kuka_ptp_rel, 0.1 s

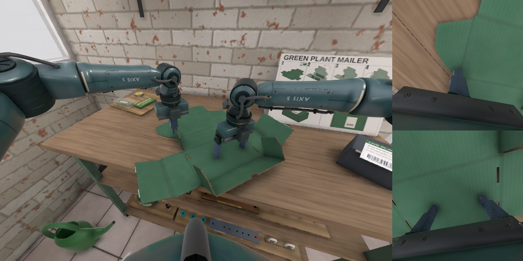R joints 106 35 -103 106 -79 83 -137, 435 -120 15, 1 0 -100, 44 -90 0, 100. L joints 108 19 -107 77 -72 83 -100, 528 86 32, 1 1 -100, 43 -90 0, 0. Torso joints 260. Base. Head 0 38. Camera 114 1 351, 79 0 -61, 0 -100 0

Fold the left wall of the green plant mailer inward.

L: PTP_REL {A1 0.46, A2 0.01, A3 0.27, A4 0.52, A5 0.25, A6 0.35, A7 0.52}
